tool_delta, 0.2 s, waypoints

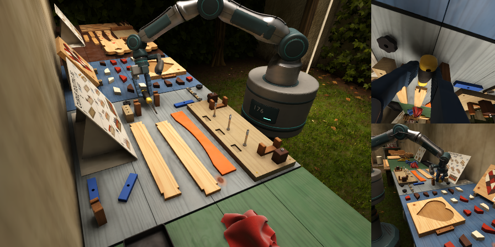R -166 545 1018, 23 88 -41, 90 -3 43, 32. Base. Camera 597, 2 58 82, 100 -3 0

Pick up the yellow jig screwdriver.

R475515454500503500491 B500500500
